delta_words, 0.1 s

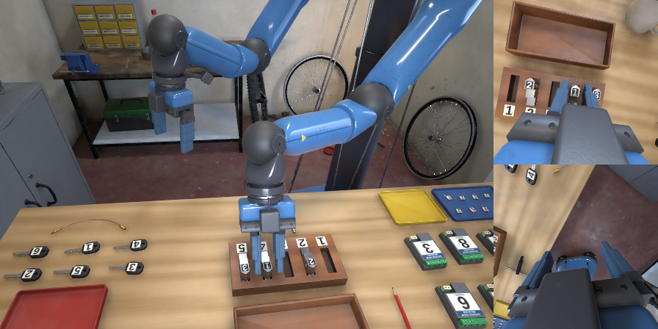R -168 407 587, -8 99 -10, -72 1 69, 94. L 44 497 313, 5 87 -50, -99 0 -10, 30. Camera 557, 1 64 77, 100 -1 0

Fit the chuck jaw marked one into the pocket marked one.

R right 0 L right 0 tipaway 0
